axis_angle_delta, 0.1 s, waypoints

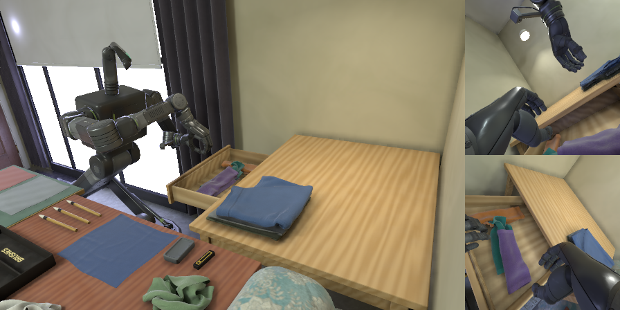R 526 23 903, -15 -8 -98, 87 47 -17, 38, tips 15 20 124, 21 73 125, 4 73 125, -13 74 122, -28 76 109. L 448 165 838, 82 8 -56, -56 -6 -83, 32, tips 15 -24 124, 21 -70 125, 4 -71 126, -13 -71 122, -27 -73 110. Base. Camera 1338 -963 1413, -50 77 -40, 85 52 -7

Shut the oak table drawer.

right position: -1.0 0.0 0.6; rotation: 0.06 -0.73 -0.68 0.7; gripper: 3.8; thumb: 0.0 0.0 0.0; ring: 0.0 0.0 0.0; little: 0.0 0.0 0.0
left position: -0.9 0.0 0.5; rotation: 0.14 -0.99 -0.01 0.3; gripper: 3.1; thumb: 0.0 0.0 0.1; index: 0.0 0.1 0.1; ring: 0.0 0.1 0.0; little: 0.0 0.0 0.0
base: -6.7 0.0 0.1
